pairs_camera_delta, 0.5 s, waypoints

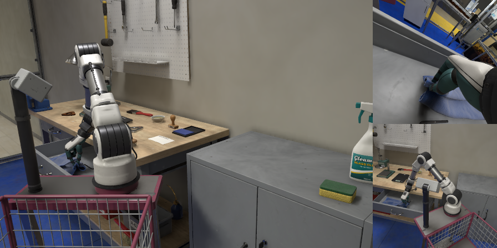R -558 193 1641, 5 96 28, -92 16 -37, 0, tips 15 37 125, 17 56 126, 7 44 68, -10 40 60. Camera 684, -3 -96 -28

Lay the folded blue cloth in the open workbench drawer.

position x=+1 y=-15 z=-3 rotation rx=+0.6 ry=-1.2 rz=-1.3 thumb thumb_x=+3 thumb_y=+31 thumb_z=-14 index index_x=+5 index_y=-31 index_z=-16 middle middle_x=+0 middle_y=+1 middle_z=-5 ring ring_x=+0 ring_y=+3 ring_z=-4
